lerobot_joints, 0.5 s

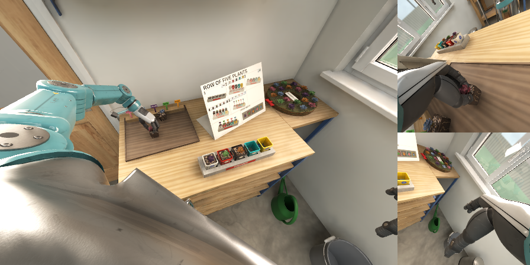R joints 25 50 -16 144 35 -113 61, 370 -291 293, 0 0 -100, 95 -31 0, 96, tips 15 -12 123, 21 106 124, 4 106 125. L joints 54 65 -88 46 143 -67 -117, 370 514 63, 0 0 -100, -27 96 0, 15, tips 15 -30 124, 22 -62 125, 4 -58 125. Torso joints 465. Base. Head 32 52. Camera 90 40 655, 53 33 -78, 53 -85 0
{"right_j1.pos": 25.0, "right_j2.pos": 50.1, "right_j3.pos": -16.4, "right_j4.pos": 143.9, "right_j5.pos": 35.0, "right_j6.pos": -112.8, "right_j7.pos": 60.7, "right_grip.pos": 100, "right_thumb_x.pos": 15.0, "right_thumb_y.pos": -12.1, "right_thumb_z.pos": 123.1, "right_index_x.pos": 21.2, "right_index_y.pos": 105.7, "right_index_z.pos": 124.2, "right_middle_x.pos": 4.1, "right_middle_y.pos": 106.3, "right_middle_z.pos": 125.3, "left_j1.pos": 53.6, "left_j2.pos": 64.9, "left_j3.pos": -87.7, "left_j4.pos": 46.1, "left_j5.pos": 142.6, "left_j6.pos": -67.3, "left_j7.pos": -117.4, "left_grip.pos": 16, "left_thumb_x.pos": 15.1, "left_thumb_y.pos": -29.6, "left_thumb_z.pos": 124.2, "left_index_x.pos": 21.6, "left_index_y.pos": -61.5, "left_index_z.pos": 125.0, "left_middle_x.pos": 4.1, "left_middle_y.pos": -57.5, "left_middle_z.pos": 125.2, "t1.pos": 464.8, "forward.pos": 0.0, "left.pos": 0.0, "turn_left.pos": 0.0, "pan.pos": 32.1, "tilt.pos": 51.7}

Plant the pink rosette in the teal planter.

{"right_j1.pos": 24.9, "right_j2.pos": 50.1, "right_j3.pos": -16.3, "right_j4.pos": 143.9, "right_j5.pos": 35.0, "right_j6.pos": -112.8, "right_j7.pos": 60.7, "right_grip.pos": 100, "right_thumb_x.pos": 15.0, "right_thumb_y.pos": -12.0, "right_thumb_z.pos": 123.1, "right_index_x.pos": 21.2, "right_index_y.pos": 105.6, "right_index_z.pos": 124.3, "right_middle_x.pos": 4.0, "right_middle_y.pos": 106.3, "right_middle_z.pos": 125.3, "left_j1.pos": 59.8, "left_j2.pos": 76.4, "left_j3.pos": -86.0, "left_j4.pos": 64.6, "left_j5.pos": 136.6, "left_j6.pos": -64.3, "left_j7.pos": -102.6, "left_grip.pos": 1, "left_thumb_x.pos": 15.3, "left_thumb_y.pos": -35.7, "left_thumb_z.pos": 123.0, "left_index_x.pos": 21.2, "left_index_y.pos": -57.1, "left_index_z.pos": 123.9, "left_middle_x.pos": 4.3, "left_middle_y.pos": -54.2, "left_middle_z.pos": 123.9, "t1.pos": 464.9, "forward.pos": -0.1, "left.pos": 0.0, "turn_left.pos": 0.0, "pan.pos": 32.0, "tilt.pos": 51.7}
